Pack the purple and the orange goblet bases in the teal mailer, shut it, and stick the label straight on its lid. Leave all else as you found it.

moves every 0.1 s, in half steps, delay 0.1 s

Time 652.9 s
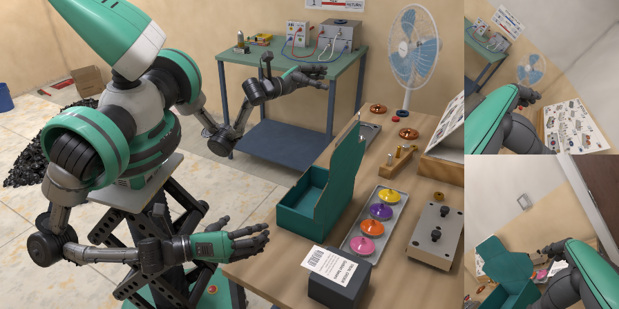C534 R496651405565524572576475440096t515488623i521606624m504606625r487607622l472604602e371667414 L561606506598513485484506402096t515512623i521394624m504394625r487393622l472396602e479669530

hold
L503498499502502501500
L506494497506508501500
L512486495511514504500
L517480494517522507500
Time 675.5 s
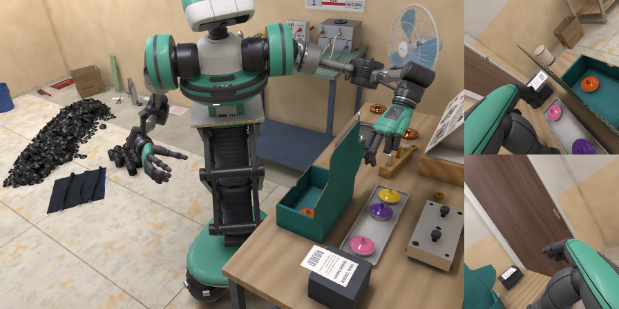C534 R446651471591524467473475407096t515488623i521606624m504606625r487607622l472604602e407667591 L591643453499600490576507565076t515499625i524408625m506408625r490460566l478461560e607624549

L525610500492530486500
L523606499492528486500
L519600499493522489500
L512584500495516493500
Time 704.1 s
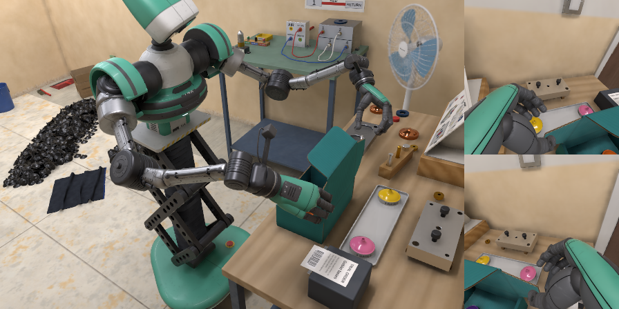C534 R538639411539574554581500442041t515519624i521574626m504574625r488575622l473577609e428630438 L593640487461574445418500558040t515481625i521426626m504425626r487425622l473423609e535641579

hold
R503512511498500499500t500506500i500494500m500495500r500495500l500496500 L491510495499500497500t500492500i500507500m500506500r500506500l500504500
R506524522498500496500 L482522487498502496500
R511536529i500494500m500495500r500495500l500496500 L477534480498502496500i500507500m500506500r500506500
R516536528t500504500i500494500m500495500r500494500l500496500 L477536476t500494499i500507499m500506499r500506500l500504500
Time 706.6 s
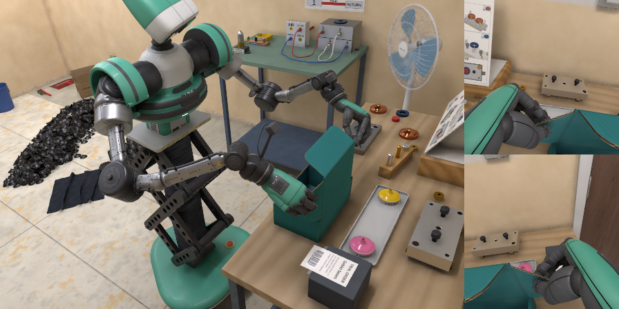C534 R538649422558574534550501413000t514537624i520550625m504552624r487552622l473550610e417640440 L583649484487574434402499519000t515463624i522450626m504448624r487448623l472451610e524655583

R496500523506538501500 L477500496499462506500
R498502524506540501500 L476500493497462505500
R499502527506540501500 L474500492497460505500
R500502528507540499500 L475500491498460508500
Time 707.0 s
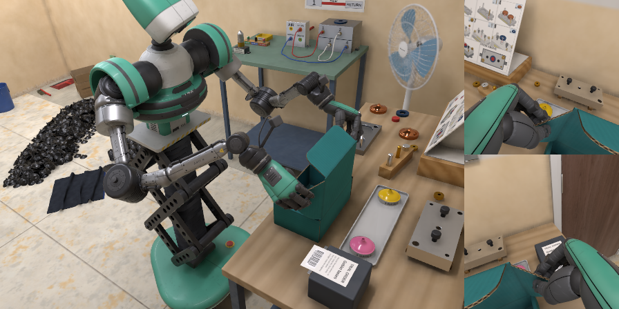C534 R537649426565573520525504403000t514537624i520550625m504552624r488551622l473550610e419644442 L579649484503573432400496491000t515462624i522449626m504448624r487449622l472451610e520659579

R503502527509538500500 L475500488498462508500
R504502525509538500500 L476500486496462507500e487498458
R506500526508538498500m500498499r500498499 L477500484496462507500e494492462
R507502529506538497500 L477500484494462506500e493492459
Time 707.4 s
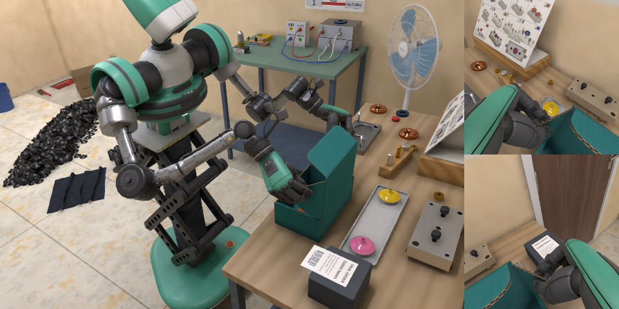C534 R537649430569572505498509400000t514537624i520551625m504552624r488550622l473550610e426647447 L575649482518572433407491465000t515462624i522449626m504448624r488450622l472451610e516660572

R507506536502534492500 L469504482490466501500e483502465
R502512540499530486500 L462510485486472492500
R489520540490518478500e486526517 L458518497482482483500
R476530535484508472500e453532506 L458528509480494475500t501485495i498511496r499500500
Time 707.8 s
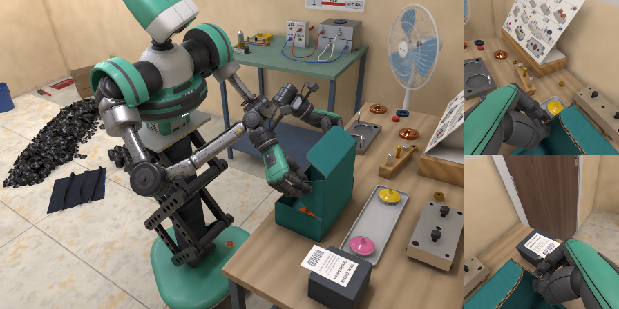C534 R538650435573568489474512404000t515538624i520552626m504551624r488549621l473550610e433650452 L571650480535568435418488444000t516462624i522448626m504449624r488452621l472451610e513661566

R469538531479500472500 L461536517480500470500
R468544528479498472500 L462542518481502469500
R473548524478500474500 L468546516483500470500r501501500
R476550518481500477500 L473546515485500473500
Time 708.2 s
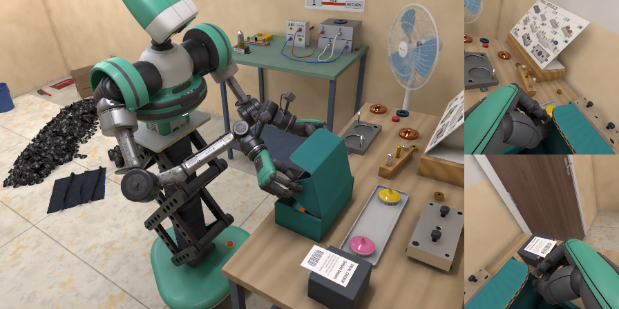C534 R532655440584550477472503404000t516538624i520552626m504551624r488549621l473550610e422656453 L564655484549550429419496441000t516462624i522447626m504449624r487452621l472451610e506668578

R483544513487500483500t499511496m501500500 L482538508490502481500
R491534508490498490500 L489528503494502487500
R498520503 L494518499
hold
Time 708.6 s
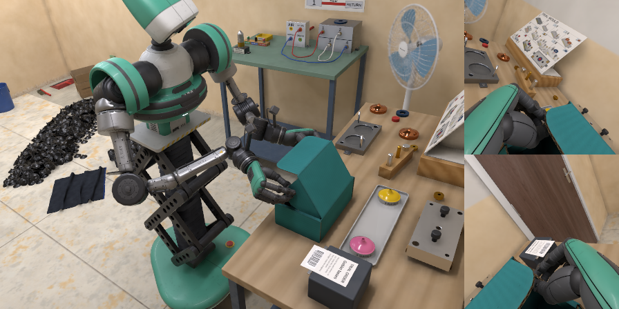C534 R528661443590535472472496404000t516538624i520552626m504552624r488549621l473550610e414660455 L560661487556535425419503441000t516462625i522447626m504449624r488452621l472451610e501671587

L498504495503502499500
hold
hold
Lt500493498i499506498m500500501
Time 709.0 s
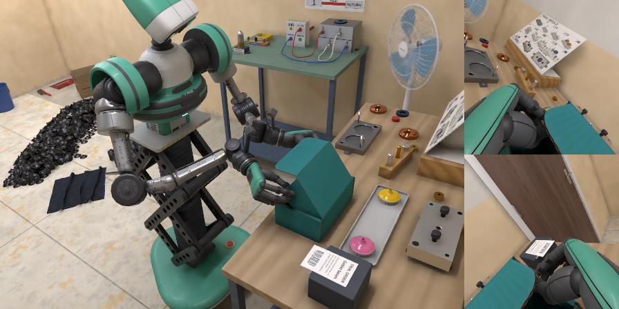C534 R528662443590534472472496404000t516537624i520552626m505552624r488549621l473550610e413660456 L560662487557534425420504441000t516462625i522447626m504449624r488452621l472451610e501671588

L498502496t499500500i500499500m500499500
Lt500501500r500499500l500499500
Rt498511496i500490496m500499499 L498502496502502501500t500501500i500498501m500498500r500498500l500498500
Lt500502500i500497501m500497500r500497500l500497500
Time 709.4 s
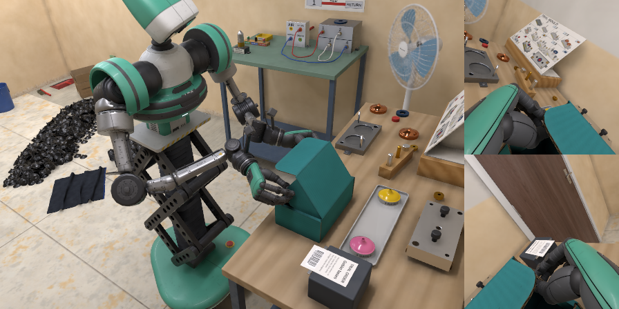C534 R528662443590534472472496404000t516537624i520552626m505552624r488549621l473550610e413660456 L559662487557534425419504441002t516464625i522447626m504448624r488452621l472451610e501671588

Lt500502499i500496500m500497500r500496500l500496500
L502502501t500507499i500490498m500491500r500486501l499488501
R503506499t497511496i499492497 L501500507t500512500i500484498m500488501r500482501l499482500
L488492516t500516500i500478494m500483501r500480500l500481500e502498517
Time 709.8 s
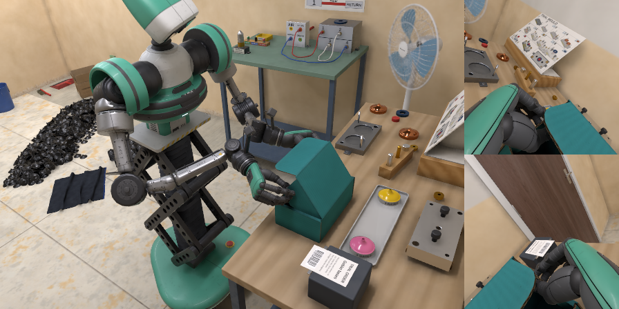C534 R528662443590534472472496404000t516537624i522552626m505551623r488549621l473550610e413660456 L559662487556534425419504442013t516468624i522439627m504441624r488443622l472443610e501671588

L474484526t499518500i499481497m500481501r500482500l501480499e500498525
Ri499490496 L454472536508506498500i499489500r500487500l501485500
L444466542519512495500t500507500m500491500r499491500l501490499
L446462538527518492500t500502500i500500502l500495499
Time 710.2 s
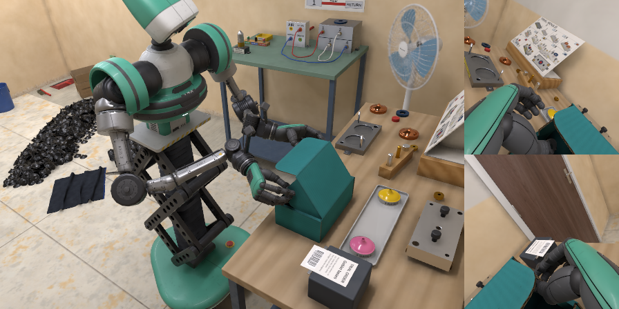C534 R528662443590534472472496404000t516537624i522552626m505551623r488549621l473550610e413660456 L552658493554537424417507444052t515487624i521418624m504421625r488422622l472419610e501671593

Ri499491496 L453462531530520492500
R503506499 L462462518532522493500r500499500l500499500e527484522
L471462507532522493500
L481460494533522494500
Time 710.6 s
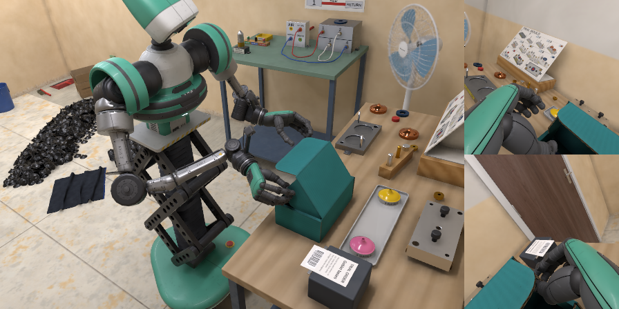C534 R528662443590534472472496404000t516537624i522552625m505551623r488549621l473550610e413660456 L543651498546550427411522459054t515488624i521418626m504419625r487418622l472416609e503669600

L487462486533522494500
L493460475532524495500
L496462470532524495500
L498460467532524495500e542476450
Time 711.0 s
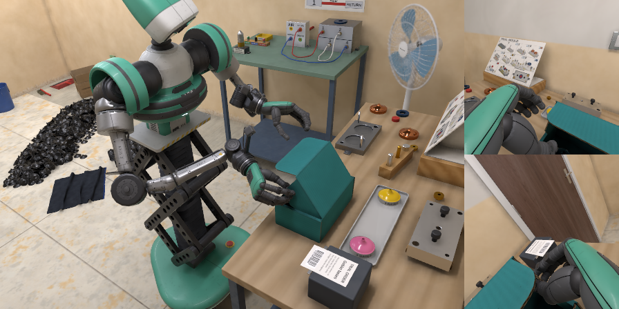C534 R528662443590534472472496404000t516537624i522552625m505551623r488549621l473550610e413660456 L540644495537564433408533480054t515488624i521419626m504419625r487418622l472416609e510666596

L502462464532524495500e544472447
L503464463532524495500e541468443
L502466460531524497500e535468442
L503470458531522497500
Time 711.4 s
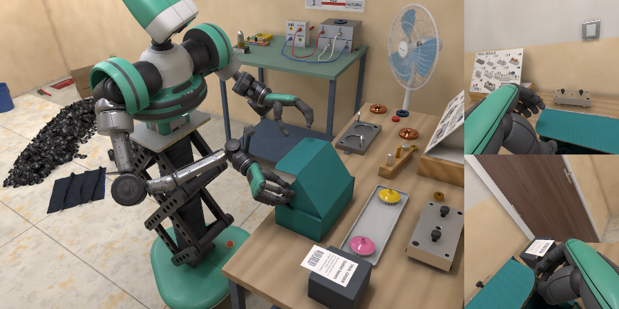C534 R528662443590534472472496404000t516537624i522552625m505551623r488549621l473550610e413660456 L540637488530577444407538503054t515488624i521419626m504419625r487418622l472416609e518661585

L503474458531522497500
L502482455532524495500
L502488455531524497500
L502498453531524497500
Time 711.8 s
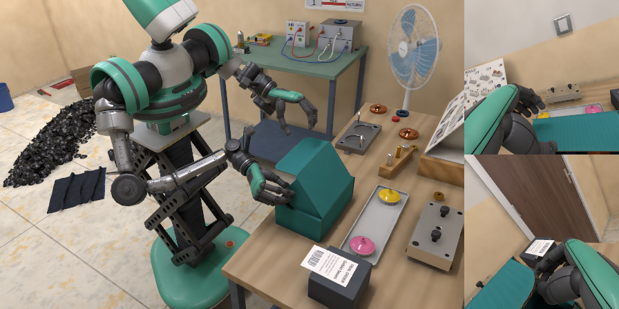C534 R528662443590534472472496404000t516537624i522552625m505551623r488549621l473550610e413660456 L540633480523588458411536526054t515488624i521419626m504419625r487418622l472416609e524653573

L501504450531522499500
L503514446532522500500
L503522446532522500500
L502536453527520497500
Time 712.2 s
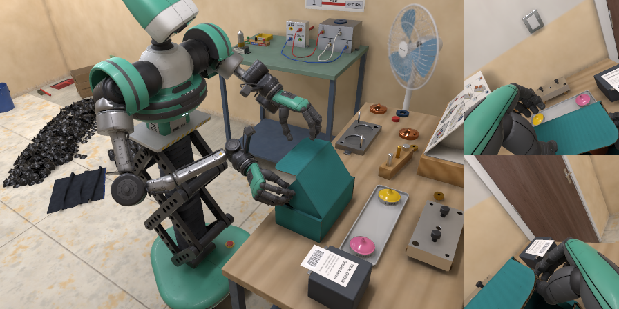C534 R528662443590534472472496404000t516537624i522552625m505551623r488549621l473550610e413660456 L541635470519595476416528547054t515488624i521419626m504419625r487418622l472416609e526646563

L501546462520516497500
L500548479511510497500
L499540493
L500524500
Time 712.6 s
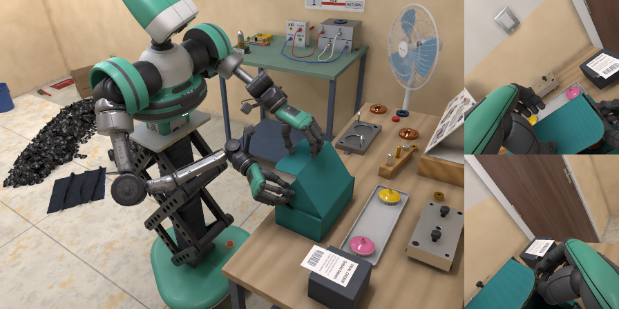C534 R528662443590534472472496404000t516537624i522552625m505551623r488549621l473550610e413660456 L540643464518597487422523559054t515488624i521419626m504419625r487418622l472416609e525644558

hold
L502502501
hold
hold
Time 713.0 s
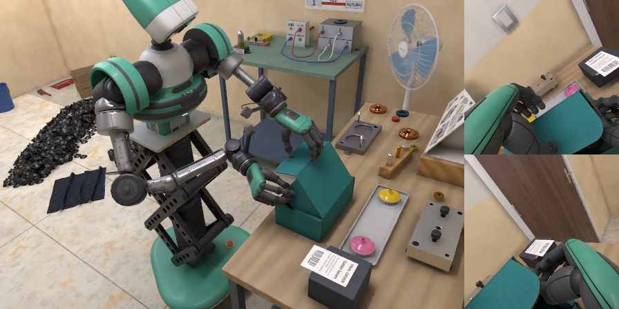C534 R528662443590534472472496404000t516537624i522552625m505551623r488549621l473550610e413660456 L541645464519597486422523558054t515488624i521419626m504419625r487418622l472416609e525646559

L500500500
Rt497508497i498493497
Rt499503499i499498499
R500504500t500499500i500501500m500501500r500501500l500501500
Rt500499500i501501500m500502500r500502500l500502500
Rt500498500i501502500m500503500r500503500l500503500
Rt500498500i500502500m500503500r500503500l500503500
R500500500t500496500i500506500m500505501r500506500l500505500
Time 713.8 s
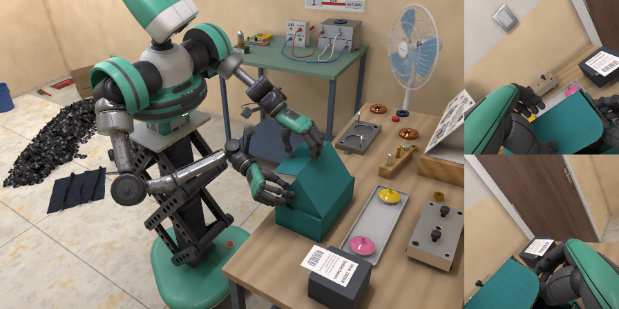C534 R528662443590535472472496404004t516535624i523554626m505553623r488550621l473551609e413660456 L541645464519597486422523558054t515488624i521419626m504419625r487418622l472416609e525646559

R499498502i499507500m500506501r500508500l500508500
R494496503t499499500m500505502r500509501
R482490511m499503501l500506500
R470486517502498501500m499502501l499505500e480496491
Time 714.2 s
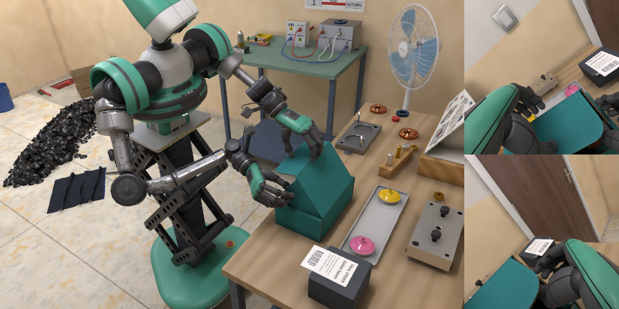C534 R528662444590535473472496404014t516531624i522561625m505559624r488559621l473559609e413660456 L541645464519597486422523558054t515488624i521419626m504419625r487418622l472416609e525646559

R464490512505490503500e459486479
R465496501510478506500e441476466
R474506490515470506500i499500500e432464462 Le505496503
R482514483517466507500
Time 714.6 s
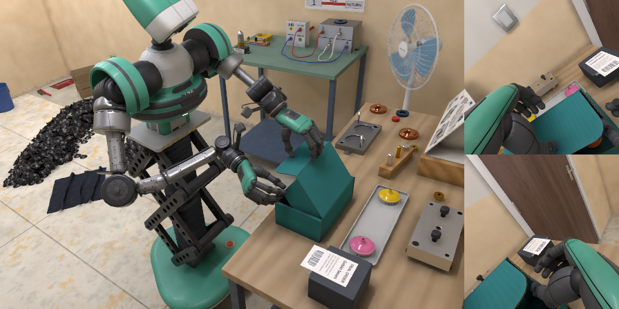C534 R521661446591538480479499402014t515532624i522562625m504561625r488562622l472564609e405657452 L541645464518597486422523558054t515488624i521419626m504419625r487418622l472416609e525646559

R493520480516464509500
R499524481516464509500
R506528481517464507500
R511532481517466507500
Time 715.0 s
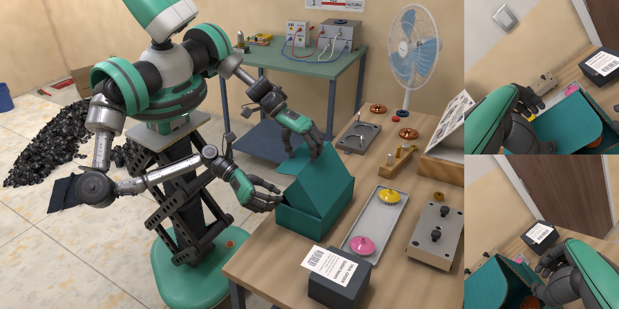C534 R519665444590543507503509400014t515532624i521562625m504561625r488562622l472564609e394649445 L541645464519597486422523558054t515488624i521419626m504419625r487418622l472416609e525645559

R513534482516468509500
R512532484514472508500
R509530492509482505500
R507530499503492502500
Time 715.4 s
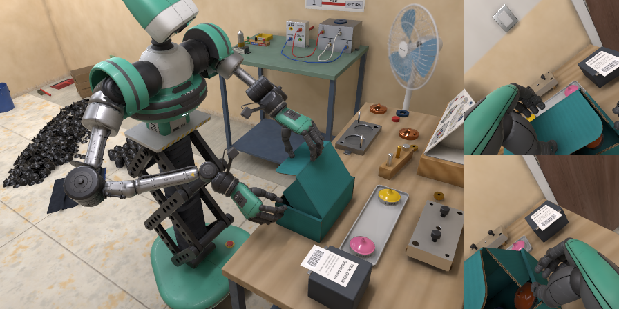C534 R521671441584545531524521405014t515532624i521562625m504561625r488562622l472564609e391642441 L541645464519597486422523558054t515488624i521419626m504419625r487418622l472416609e525645559

R505520503
hold
Rt495500500
R502508501t494501500
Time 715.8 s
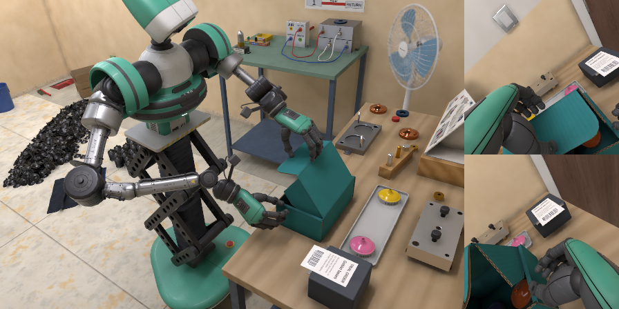C534 R522674441582545535528523407015t520532624i521562625m504561625r488562622l472564609e392643441 L540645465519597486422523558054t515488624i521419626m504419625r487418622l472416609e525645559

Rt493501500
R502510501t492501500 L507508499
R502512501t491501499 L514520499t501500500
Rt490501499 L519532499498500499500
Rt489501499 L515538497495500493500
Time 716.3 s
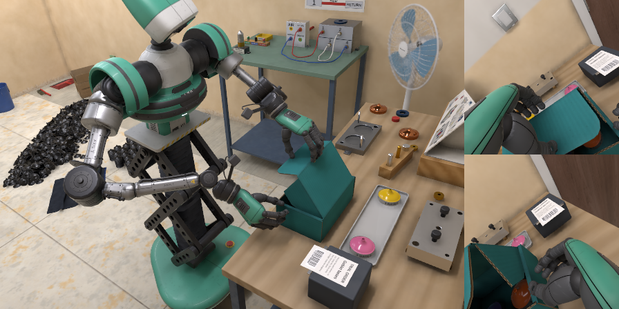C534 R522674441582545535528523407015t520532625i521562625m504561625r488562622l472564609e391643441 L541647464519597486422523558054t515488624i521419626m504419625r487418622l472416609e525646560

Rt488501499 L512540495493500492500
L511542493495500493500t499499500
R502514501t487502499 L515542490498500499500
Rt487502499 L518542489502500504500t498498500
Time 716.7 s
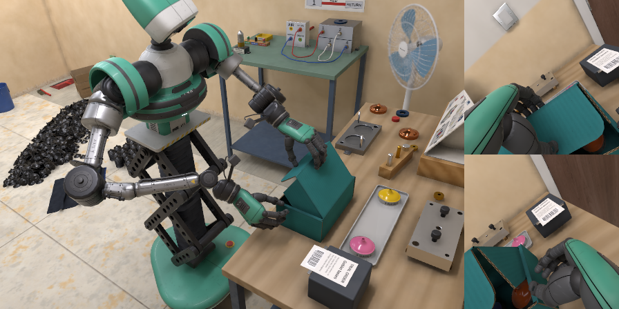C534 R522674441582544535528523407015t519532624i521562625m504561625r488562622l472564609e392643441 L544654464523596483423529557056t516489624i521418626m504418625r487418622l472416609e524649564

Rt486502499 L514538492i500501499
Rt485501498 L506534497498500496500
L498528503491500488500i500501500m500501501
Rt485501498 L494524506487500483500t498497500i500501500
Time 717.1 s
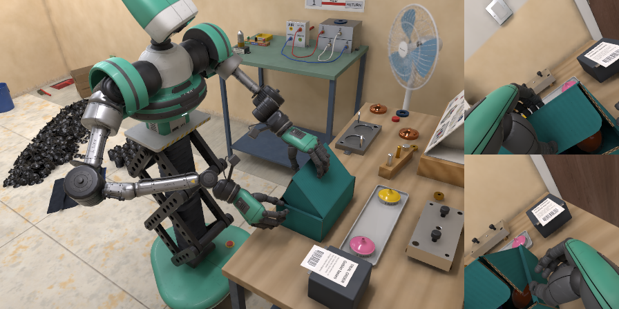C534 R522674441583544535528523407014t518532625i521562625m504561625r488562622l472564609e392643441 L545660462523596483423528558056t515489624i521419625m504418625r487418622l472416609e523651565

Rt484502498 L492524507487500483500
L493524505488500484500
Rt484501498 L495522504490500485500t499497500e498512524
Rt483501498 L498518503491500488500t499496500m501502499e500508521
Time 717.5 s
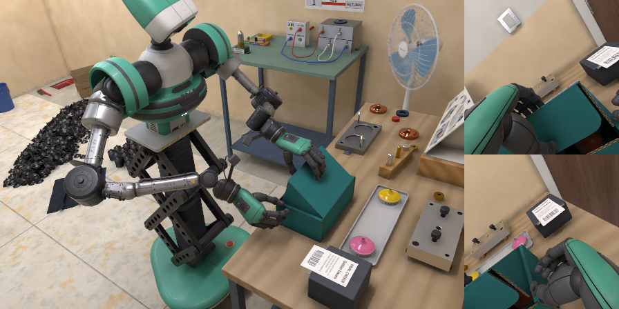C534 R522673441583544535528523407014t517533624i521562625m504561625r488562622l472564609e392643441 L544664464533591475427542554056t515489624i521418625m504418626r487418622l472416609e522655571

L499514502493500492500
Li500502500
Rt483501498 Li500502501
Rt482501498
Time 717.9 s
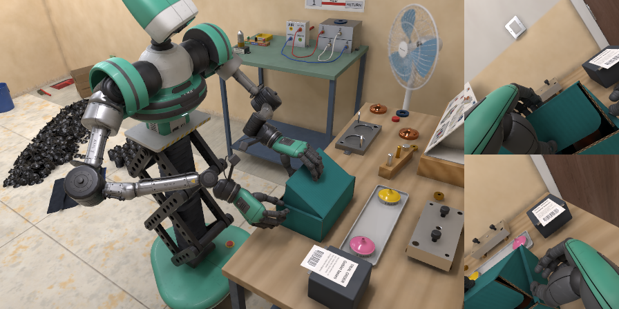C534 R522673441583544535528523407014t517533624i521562625m504561625r488562622l472564609e392643441 L543666464539587470430549552055t515488624i521418625m504418625r487418622l472416609e522656573

hold
R500518500500500504500 Lt500499500i501500500m499500500r500497500l500497500
Rt482501497 L502502501504500505500
Rt482500497 L499500502508500509500t500500501i500499500m500499500r500498500l500498500
L498504503511500513500
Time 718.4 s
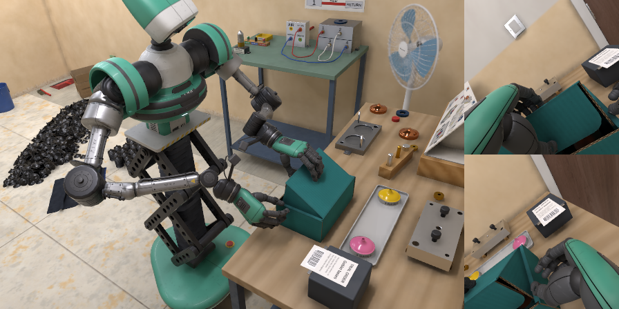C534 R522673441582544536528524407014t516533624i521562625m504561625r488562622l472564609e392643441 L543666464538588472429547553057t515489624i522417626m504417625r487416622l472413609e522656573

R498516499 L494508506512500516500t499499500
R494500494495500504500e495488493 L494508506513500517500t499499500i500500499r500502500l500502500
R490482485492500502500e491478488 L495506504513500517500t500494500i500503500m500503500r500505500l500505500
R493478475480500503500t490500499 L496508502515500518500t501494500i500504500
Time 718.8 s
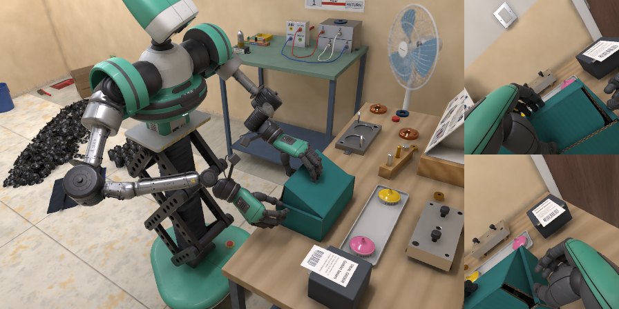C534 R522673440582545535528523407014t504533623i521562625m504561625r488562622l472564609e392642440 L542667466528594479425535556060t514490625i521414625m504414625r487417622l472415609e522655571

R501476470469498501500t510499502 L495508502514500520500t501495499
R504488472461496501500t515499502 L494512503514500520500
R507494472459494500500 L494516503512500519500
R509498473459494500500 L495522504512500516500t500501500
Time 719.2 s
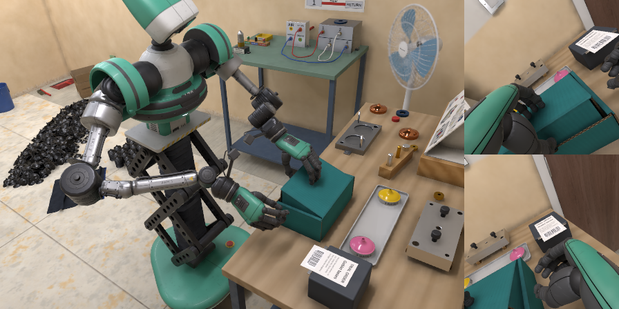C534 R522669434581553526529503404015t511532624i521562625m504561625r488562622l472564609e391639439 L540668467517598488422521559053t515484624i521417626m504415625r487420622l472418609e522654568

R508496470461496501500t502500500 L495528504512500516500t500506500i500499500m500501500r500495500l501497500
R507496472461496501500 L496530502511500513500m500502500
R507496472459496500500 L497528501508500509500l500497500
R507498472459496500500 L497520501m500503500l500498500
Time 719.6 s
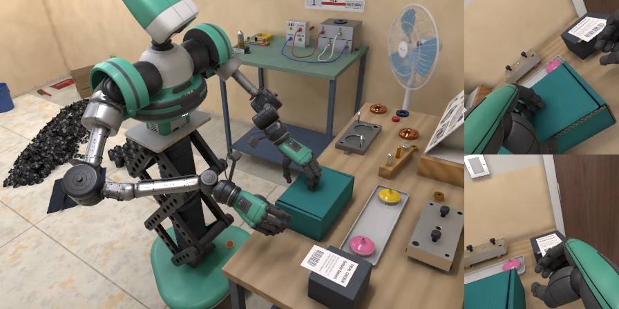C534 R523669428580559514533476409015t515532624i521562625m504561625r488562622l472564609e392640439 L539673467507600495420509560058t515489624i521416626m504414625r487416622l473415609e521654566

R507498472459496500500 L496508502501500503500m500504500
R507498472461496501500e506504501 L495490504l500499500e506492501
R509500473461496501500e508504502 L499472506501502503500
R507498472461496501500 L514456508497514501500m500503500
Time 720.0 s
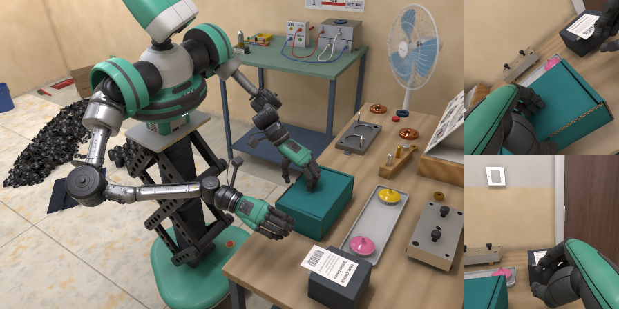C534 R524669422579561499536452420015t515532624i521562625m504561625r488562622l472564609e393642440 L539673468506600496420508560058t515490624i521416626m504417625r487416622l473414609e521654566

R507498472459496500500 L531456511495526497500m500499500
R507496472459496500500 L544464511493534496500
R508498474461496501500 L551478511491536495500
R507500472461496501500 L556486511490538497500
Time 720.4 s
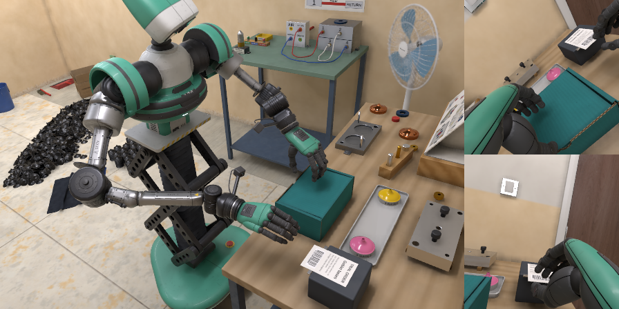C534 R526668415579559484539432438015t515532624i521562625m504561625r488562622l472564609e394644441 L545665469507599491433511573058t515490624i521416626m504417625r487416622l473413609e525651570

R507500472462494499500 L556490511490540497500
R506498473462494499500e510512506 L556488511490540497500
R504500477466496499500e511506504 L554488510491538495500
R505498482473498499500e510504503 L554488510491538495500
